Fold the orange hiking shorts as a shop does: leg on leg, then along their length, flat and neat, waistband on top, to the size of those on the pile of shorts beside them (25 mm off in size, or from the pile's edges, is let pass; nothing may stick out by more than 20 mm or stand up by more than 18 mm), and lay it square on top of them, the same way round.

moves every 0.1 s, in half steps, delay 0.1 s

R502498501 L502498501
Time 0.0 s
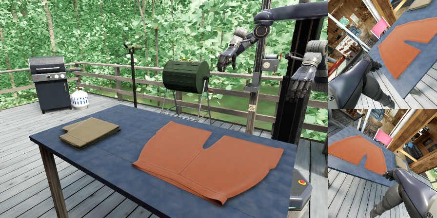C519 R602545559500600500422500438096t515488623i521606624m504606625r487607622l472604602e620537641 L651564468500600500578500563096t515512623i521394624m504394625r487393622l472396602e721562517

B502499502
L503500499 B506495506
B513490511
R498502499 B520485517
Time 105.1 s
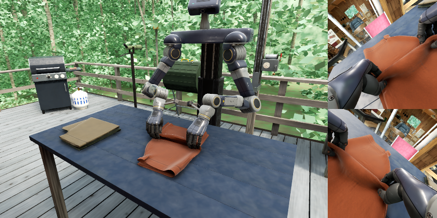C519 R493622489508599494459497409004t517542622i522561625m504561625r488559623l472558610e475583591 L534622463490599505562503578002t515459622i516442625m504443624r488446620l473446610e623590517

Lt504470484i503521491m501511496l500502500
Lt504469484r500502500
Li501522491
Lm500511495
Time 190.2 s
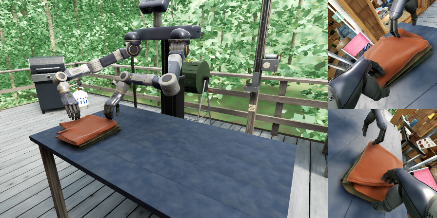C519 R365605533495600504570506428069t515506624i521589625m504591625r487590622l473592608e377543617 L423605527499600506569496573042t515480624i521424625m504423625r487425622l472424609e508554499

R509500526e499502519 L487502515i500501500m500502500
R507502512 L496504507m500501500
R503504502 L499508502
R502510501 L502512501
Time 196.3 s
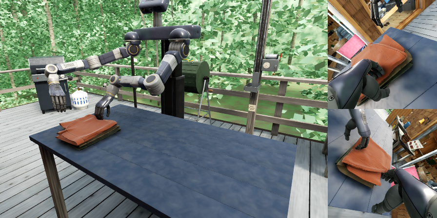C519 R345594533489599492567501426083t514498624i521595625m504596625r487596622l473595607e376536615 L405612540499600507569496573041t515481624i521425625m504425625r488425622l473422609e490556510

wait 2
Li500500501
Lm500499500
hold
L503504499
hold
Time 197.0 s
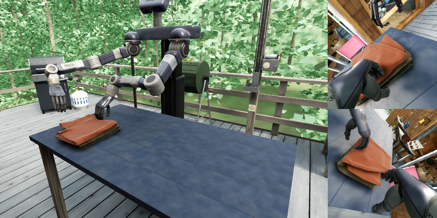C519 R345594533489599492567501426083t514497624i521595625m504596625r487596622l473595607e376537615 L406612540499600507569496573042t515481624i521425626m504425625r488424621l473422609e490557510

L503504499i501500499
L502506501
Lm499500500
L504504501
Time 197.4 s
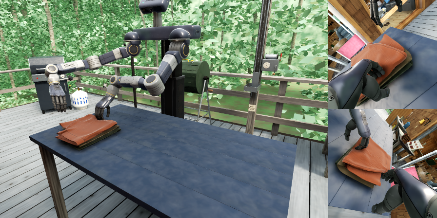C519 R345594533489599492567501426083t514497624i521595625m504596625r487596622l473595607e376537615 L405613540499600506569496573041t515481624i522425625m504425625r488424621l473422609e490557511

L504506501i500499500
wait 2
L504506501m500500501
hold
Li499499501
Lr500500501
Lm501499501
hold
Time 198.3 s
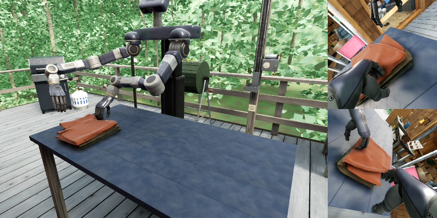C519 R345594533489599492567501426083t514497624i521595625m504596625r487596622l473595607e376537615 L405613540498600506569497573041t515481624i521425626m504425625r488424622l473422609e490557511

Li500499500
L503500499500500500500t500501500i500498500m500498500r500499500l500499500
L502502501501500498500i500497500
L502506501t500502500i500496500m500496500r499497500l500498500
L503502499503500499500i500496500r499496500
L503498499t500504500i500494500m500494501r500494500l500497500
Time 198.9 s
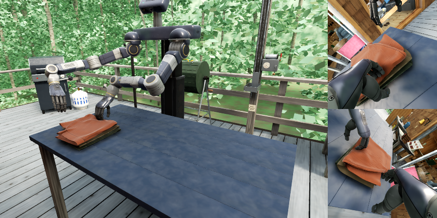C519 R345594533489599492567501426083t514497624i521595625m504596625r487596622l473595607e376537615 L406613540499600506569496573044t515483624i521424625m504424625r487423622l472421609e489557511

L503496499i500494500m500494501
L503492499t500504501i500492500m500493501r500493499l500496500
L503484499t500503500m500494500
L504478501t500504500i500493499m500493500r500493499l500496500
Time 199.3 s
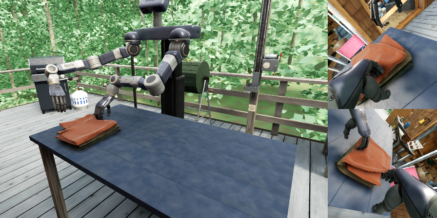C519 R345594533489599492567501426083t514497624i521595625m504596625r487596622l473595607e376537615 L406611540499600507569496573055t515487625i521417626m504417626r487417621l472417609e490557511

L509472501i500498500m500497500r500497500
L512468503t500505500i500499500m500498500r500497501l501498500
L514468504r500500501
L514468504497500501500t500505500i500497500m500497500r500497500l500496499e498486492
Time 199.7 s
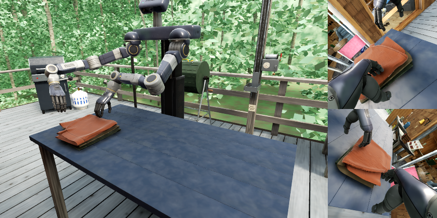C519 R345594533489599492567501426083t514497624i521595625m504596625r487596622l473595607e376537616 L407605540499600507569496573063t515491624i521413625m504413626r487412621l473413609e490556509

L517468504496500502500t500504500r500498500e499486490
L522468503496500502500t500505500i500496500m500496500r500496500l500495499e505490489
L529468500493500503500t500504500i500497500r500497500l500496499
L533468501493500503500t500505500i500496500m500496500r500496500l500496499
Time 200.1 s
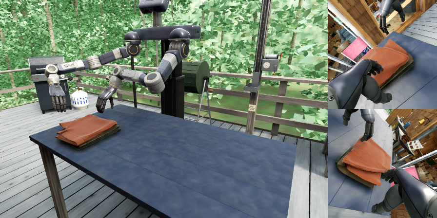C519 R345594533489599492567501426083t514498624i521595625m504596625r487596622l473595607e376537616 L411598541497600504569499573072t515496624i521410625m504409626r487409622l472408608e490553507

L536470500495500504500t500504500i500496500m500496500r500496500l500497499
L538470497496500502500t500504500i500496500m500496500r500496500l500496498
L543472497494500501500t500504500i500496500m500496500r500496500l500496498
L545472497494500501500t500505500i500495500m500495500r500495500l500496498e518492483
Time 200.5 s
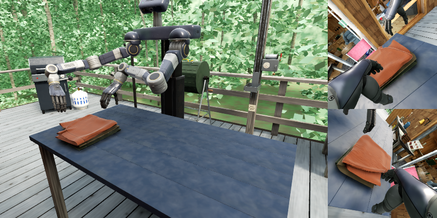C519 R345594533489599492567501426083t514497624i521595625m504596625r487596622l473595607e376537616 L419592540495600500569503573082t515502624i521405625m504405626r487404622l473405607e494553505

L547472495494500501500l499495498e519490482
L548474494494500501500t500504500i500496500m500495500r500495500l499494497e523494484
L548474494496500502500e524496485
L547476495496500502500t501503499i500497499m500496499r500496500l500496498e524494485
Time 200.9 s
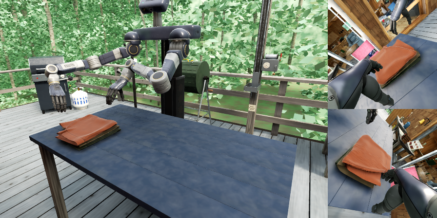C519 R345594533489599492567501426083t514498624i521595625m504596625r487596622l473595607e376537615 L429586539494600496568508572093t514507624i521399625m504399626r487399622l472401605e498551501

L544480496496500502500
L542482495496500502500t500503499i500497499m500497500r500497500l500496498
L539482495497500501500
L537484496497500501500t500502500
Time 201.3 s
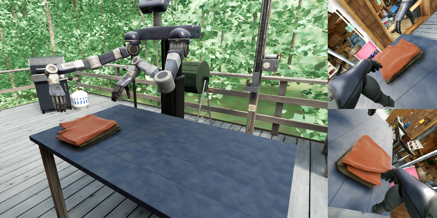C519 R345594533489599492567501426083t514498624i521595625m504596625r487596622l473595607e376537615 L438581538492599493568511572096t515510623i521396624m504395625r487395622l472397603e504550499

L534488496497500501500t500502500i500499500m500499500r500499500
L526490498497500501500
L514494500
hold
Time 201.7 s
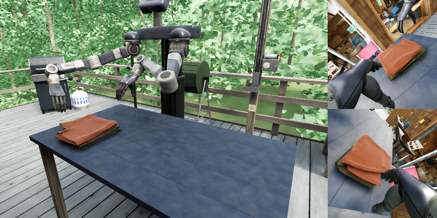C519 R346594533489599492567501426083t514498624i521595625m504596625r487596622l473595607e376537615 L444579537491599491568513572096t515512623i521394624m504394625r487393622l472396602e507550497

hold
Ri500501500r500501500l500503499
R506492506500504500500
R511488512498508499500t501499500i500502500m500501500r500502500
R513486516499510497500
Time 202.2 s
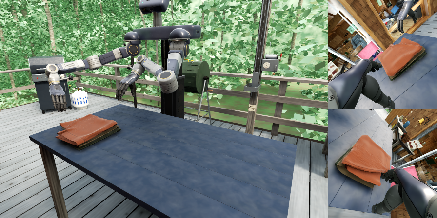C519 R346593533489599492566501425084t515497624i521596625m504596625r487597622l473597606e375537617 L444579537491599491568513572096t515513623i521394624m504394625r487393622l472396602e508550497

R514484519499510497500t500498500m500502500l500501499
R517482521499512497500i500501500
R519482522499516497500t500498500i500502500m500502500r500502500l500502499
R520480523498516496500l500500501
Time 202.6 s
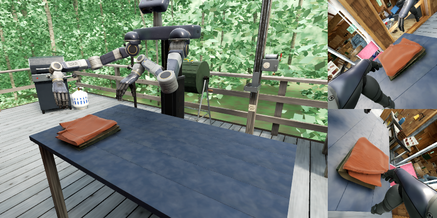C519 R349590538491599492559499419088t515495624i521598625m504598625r487598622l473598605e375538625 L444579537491599491568513572096t515513623i521394624m504394625r487393622l472396602e507550497

R521478526498516496500t500498500i500502500m500502500r500503500l500500501
R524478528499518494500m500502500l500501499
R525478531499520494500t500498500i500502500m500503500r500502500l500503498e505500549
R525480531499520494500e508496553
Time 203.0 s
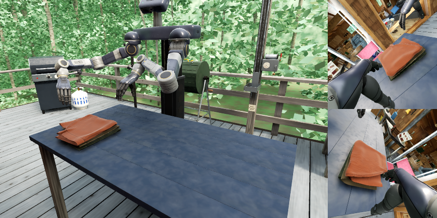C519 R353586543493599492547496412092t515493624i521601625m504600625r487601622l472599605e376539636 L444579537491599491568513572096t515513623i521394624m504394625r487393622l472396602e508550497

R525480534499522494500t500498500i500502500m500503500r500502500l500501500
R527480535499522494500
R527482535499522494500t500498500i500501500m500502500r501502500l500501500
R527486535498522496500i500501500l500502499
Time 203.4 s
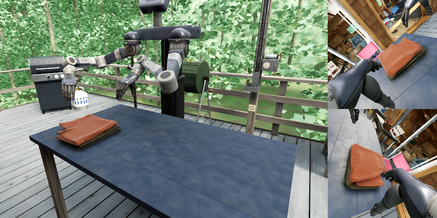C519 R358581551495600492531494405096t515491624i521603625m504603625r487603622l472601604e378539649 L444579537491599491568513572096t515513623i521394624m504394625r487393622l472396602e507550497

R530488535498522496500m500501500r500502500e520498552
R533486534498522496500e523498552
R533486534497522498500t500499500m500501500e525502548
R536488532497522498500
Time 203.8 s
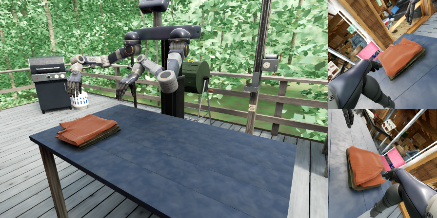C519 R365579559497600491514491401096t515490623i521604625m504604625r487605622l472603603e383540660 L444579537491599491568513572096t515513623i521394624m504394625r487393622l472396602e508550497

R538488530497522498500i500501500m500501500l500501499
R537490527497520498500 L503498499
R535492526497520498500m500501500r500501500
R534494525498520499500
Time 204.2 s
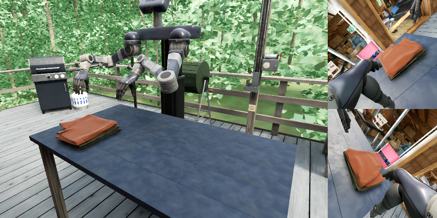C519 R372577565496599489497488401096t515489623i521604625m504605626r487605622l473601604e389541671 L444579537491599491568513572096t515513623i521394624m504394625r487393622l472396602e508550497

R533494522499518497500t500499500e523498530
R532494521498516496500e522498524
R530496520498514499500i500502499m500501500l499504498
R529496517498512499500
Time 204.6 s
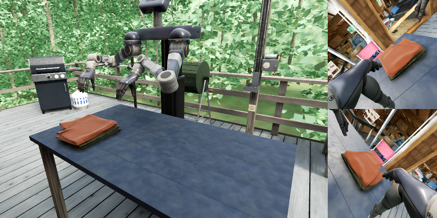C519 R379576570497599487483487402096t515488623i521604625m504606626r487606622l473601604e395541678 L444579537491599491568513572096t515513623i521394624m504394625r487393622l472396602e508550497

R526498515498512499500
R522498515498510499500
R518498512500508500500
hold
